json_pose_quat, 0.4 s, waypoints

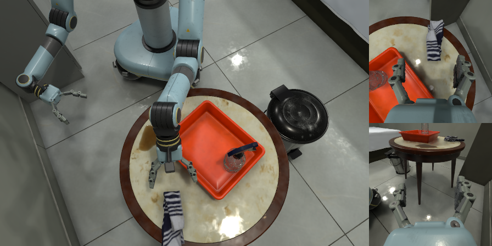R 606 -120 502, 19 96 -20, 98 -17 8, 104. L 801 354 627, 58 20 -79, 33 -94 0, 104. Camera 905 452 1397, -36 -14 -92, -26 96 -5
{"right": {"position": [0.606, -0.120, 0.502], "rotation": [0.384, -0.577, -0.515, -0.505], "gripper": 0.104}, "left": {"position": [0.801, 0.354, 0.627], "rotation": [0.053, -0.933, -0.159, -0.319], "gripper": 0.104}}

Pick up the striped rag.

{"right": {"position": [0.606, -0.120, 0.500], "rotation": [0.384, -0.577, -0.515, -0.504]}, "left": {"position": [0.818, 0.356, 0.602], "rotation": [0.053, -0.933, -0.159, -0.318], "gripper": 0.094}}
